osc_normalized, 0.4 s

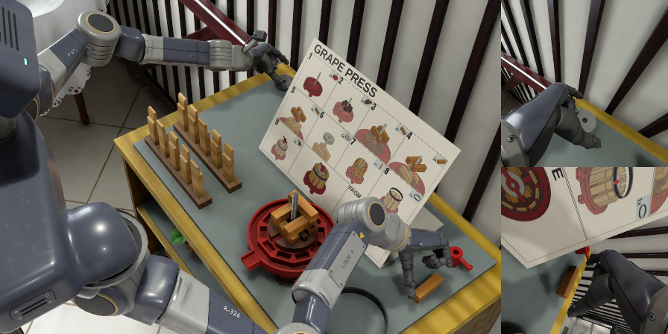R 647 -377 62, 4 -57 -82, 100 7 0, 66, tips 15 -9 124, 15 102 125, 6 44 74, -10 40 66, -21 39 60. L 789 294 51, 54 -45 -71, -64 -77 0, 62, tips 15 6 124, 15 -99 126, 7 -43 74, -10 -40 66, -21 -39 60. Base. Camera -27 -725 1143, 38 55 -75, 82 -57 0

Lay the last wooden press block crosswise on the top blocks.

[0.006, -0.008, -0.175, 0.000, 0.001, 0.007, 0.32, 0.001, 0.088, -0.003, 0.000, -0.082, -0.002, 0.000, 0.000, 0.000, 0.000, 0.000, 0.000, 0.000, 0.000, 0.000, 0.000, 0.000, 0.000, 0.000, 0.000, 0.000, -0.29, 0.000, 0.000, 0.000, 0.000, 0.000, 0.000, 0.000, 0.000, 0.000, 0.000, 0.000, 0.000, 0.000, 0.000, 0.000, 0.000, 0.000, 0.000]
